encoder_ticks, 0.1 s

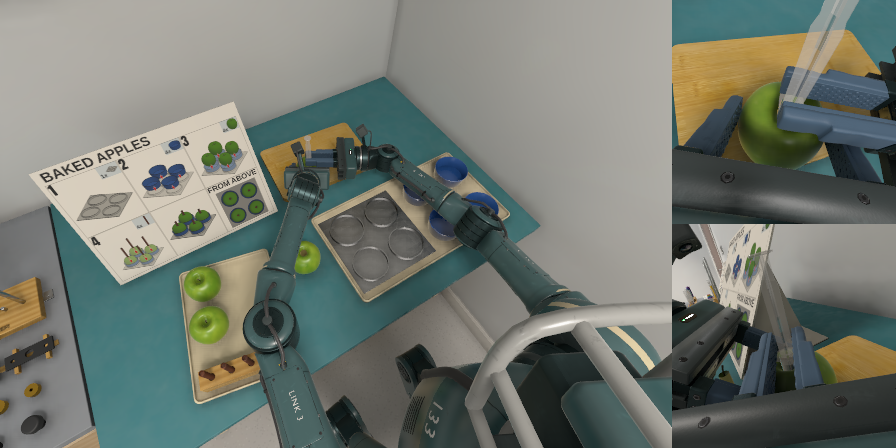R joints 68 18 -55 34 -29 51 -96, 728 -97 105, 49 87 4, 87 -49 0, 16. L joints 86 -4 -91 40 -109 32 20, 730 -95 66, 70 -45 -56, -54 -84 -1, 77. Torso joints 250. Base. Camera 195 177 774, 42 -29 -86, -54 -84 2
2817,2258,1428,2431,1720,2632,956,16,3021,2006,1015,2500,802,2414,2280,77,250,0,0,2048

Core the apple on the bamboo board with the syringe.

2831,2276,1393,2462,1707,2609,1006,21,3023,2006,1020,2500,814,2423,2274,67,250,0,0,2048
